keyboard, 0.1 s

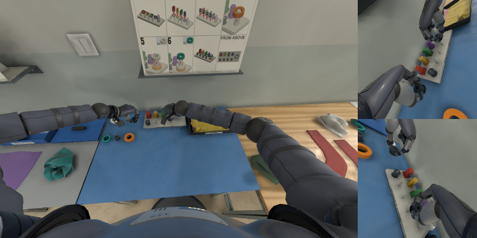R -57 585 465, 4 99 13, -67 -7 74, 10, tips 14 32 125, 24 55 126, 6 59 125, -10 43 57, -22 41 51. L -273 574 447, -3 99 13, -61 9 -79, 10, tips 15 -32 124, 23 -60 125, 6 -55 125, -10 -42 57, -22 -41 52. Base. Head 0 52. Camera 658, 0 79 62, 100 0 0

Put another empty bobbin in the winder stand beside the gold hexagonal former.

R> d1 f1 x10 L> x10 thumb -1 0 0 little 0 -1 -1
